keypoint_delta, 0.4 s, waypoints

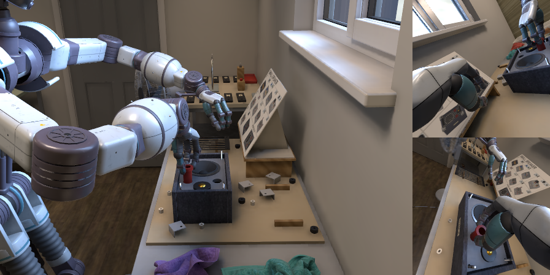R -80 567 1189, 0 100 -2, 42 2 91, 27, tips 22 32 153, 34 78 155, 8 82 154. L 48 551 1538, 30 88 -36, -57 47 68, 23, tips 22 -37 153, 33 -80 155, 9 -80 155. Base. Camera 1588, -1 37 93, 100 3 0

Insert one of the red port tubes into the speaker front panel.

R498503498507501513496500488t502528491i497486496m500486495 L500499500498503503503499497t500500500i500500500m500500500 B500500500
